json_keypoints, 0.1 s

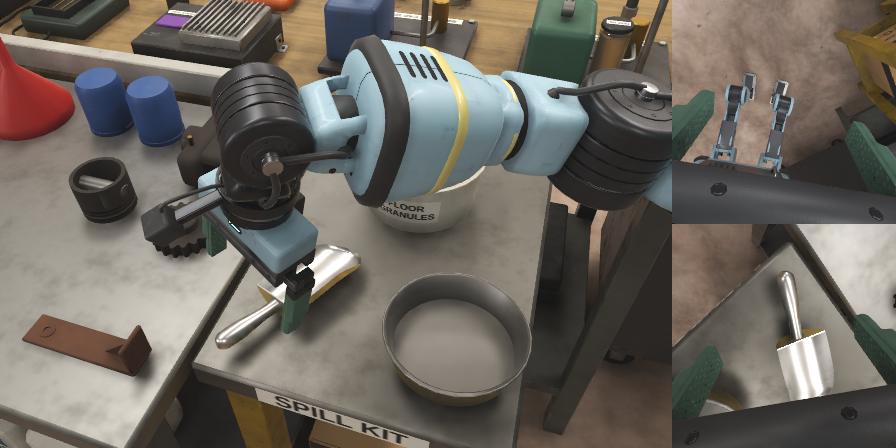R 648 -568 126, 13 -16 -98, 31 -93 19, 110. L 430 -45 280, 0 0 -100, 0 -100 0, 110. Camera 714 -185 583, -27 -65 -71, -90 43 -4
{"right": {"points": [632.1, -549.3, 243.2, 627.4, -507.5, 113.4, 668.1, -628.5, 138.0]}, "left": {"points": [430.3, -45.0, 400.4, 430.4, -110.1, 280.4, 430.1, 19.9, 280.4]}}

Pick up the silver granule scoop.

{"right": {"points": [630.5, -550.5, 240.1, 619.3, -513.4, 109.2, 661.3, -633.4, 136.1]}, "left": {"points": [430.2, -45.1, 400.8, 430.3, -110.2, 280.8, 430.0, 19.8, 280.7]}}
